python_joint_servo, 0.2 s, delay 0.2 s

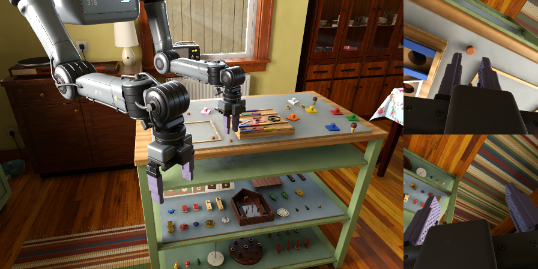R joints 30 2 3 68 0 -98 -3, 596 -277 146, 0 0 -100, 0 -100 0, 94. L joints 7 -1 -5 88 -10 -95 -13, 470 195 69, 0 0 -100, -46 -89 0, 27. Torso joints 650. Base. Camera 962 -650 542, -54 71 -45, 80 60 -1
right.servo_j([0.519, 0.027, 0.049, 1.195, -0.006, -1.714, -0.049])
right.gripper.move(0.094)
left.servo_j([0.120, -0.020, -0.080, 1.530, -0.173, -1.655, -0.221])
left.gripper.move(0.027)
torso.move(0.650)
base.move(0.000, 0.000, 0.000)

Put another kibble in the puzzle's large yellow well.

left.servo_j([0.123, -0.015, -0.083, 1.487, -0.171, -1.615, -0.219])
